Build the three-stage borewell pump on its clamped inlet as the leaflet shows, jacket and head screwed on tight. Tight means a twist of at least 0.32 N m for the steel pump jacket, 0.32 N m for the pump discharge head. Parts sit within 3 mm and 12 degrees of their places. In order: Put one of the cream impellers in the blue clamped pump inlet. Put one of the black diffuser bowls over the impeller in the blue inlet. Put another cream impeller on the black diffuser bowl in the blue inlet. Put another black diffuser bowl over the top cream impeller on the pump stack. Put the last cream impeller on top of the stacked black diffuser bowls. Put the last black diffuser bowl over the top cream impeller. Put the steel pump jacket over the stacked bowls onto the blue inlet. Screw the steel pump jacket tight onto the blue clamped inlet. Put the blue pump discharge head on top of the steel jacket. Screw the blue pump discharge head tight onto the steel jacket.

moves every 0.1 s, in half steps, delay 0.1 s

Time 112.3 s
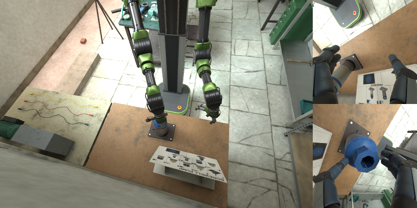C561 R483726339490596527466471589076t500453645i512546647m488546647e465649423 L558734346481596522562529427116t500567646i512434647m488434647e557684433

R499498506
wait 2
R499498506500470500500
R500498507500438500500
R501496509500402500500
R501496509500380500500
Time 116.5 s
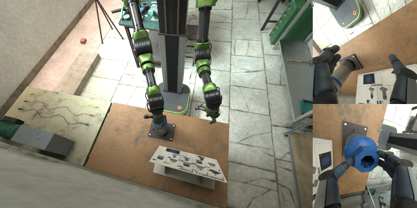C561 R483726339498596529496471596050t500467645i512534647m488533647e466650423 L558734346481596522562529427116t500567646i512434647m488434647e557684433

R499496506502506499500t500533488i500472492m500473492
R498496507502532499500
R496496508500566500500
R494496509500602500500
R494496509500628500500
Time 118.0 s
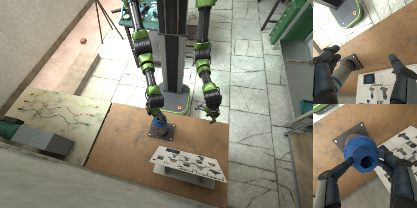C561 R482726340520596480569471434049t500467645i512533646m488532647e466649423 L557734346481596522562529427116t500567646i512434647m488434647e557684433

R508496504499650498500
R508496501498650497500
R507496500498650497500
R506496498498652497500
R506496495496652498500
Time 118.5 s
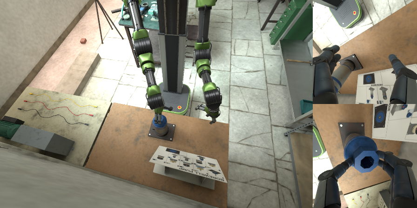C561 R482726340490596473472471408049t500467645i512533646m488532647e466649423 L558734346481596522562529427116t500567646i512434647m488434647e557684433

R505496496497652500500
R504496495497652500500
R501496494496652501500
R499496496496652501500
R499496496496648501500
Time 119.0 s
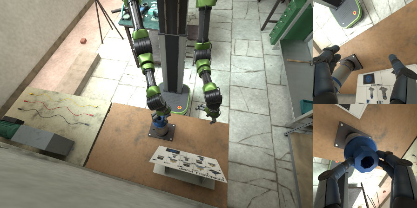C561 R483726340471596500404471495048t500467645i512533646m488532647e466648422 L558734346481596522562529427116t500567646i512434647m488434647e557684433

R498496497497634502500
R496496498497618502500
R497496500497594502500
R500496503500572503500i500475493m500472491
R502496506500544503500
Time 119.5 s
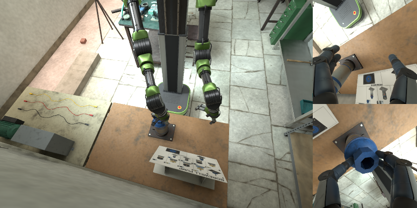C561 R482726339479596519428471563047t500468644i512532646m488534647e465649423 L557734346481596522562529427116t500567646i512434647m488434647e557684433

Rt500531489m500470490
R505498511
hold
hold
hold
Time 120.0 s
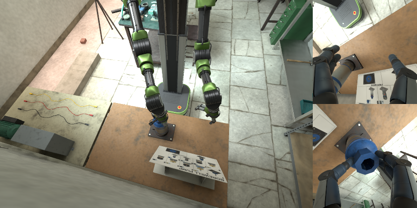C561 R482726338482596521436472571047t500469644i512531646m488535647e465650423 L557734346481596522562529427116t500567646i512434647m488434647e557684434

R507498512502510503500t500516496i500488497m500483496
Rt500499500i500499500m500499500
R507496512t500499500i500501500m500501500
R507490512501504502500t500498500i500503500m500502500
R507472512501502502500t500497500i500503500m500503500
R501448512t500492501i500507500m500507500
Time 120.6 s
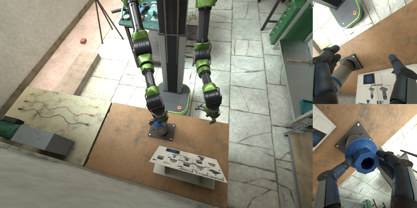C561 R482726339482596522438471573054t500466644i512535647m488538648e465650423 L557734346481596522562529427116t500567646i512434647m488434647e557684434

R493424520501498502500t500487501i500512499m500510499
R484414539501494502500t500490501i500510500m500506499
R472424567501486502500i500505499
R464444593503478500500i500501500
R458464609503474500500
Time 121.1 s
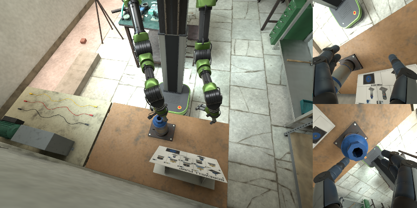C561 R480710345480596521435471570076t500454645i512546646m488546647e463663433 L558734346481596522562529427116t500567646i512434647m488434647e557684433

R458472615503474500500
R458476615503474500500
R460478608503474500500
R466482592503478500500
R473486572503484500500
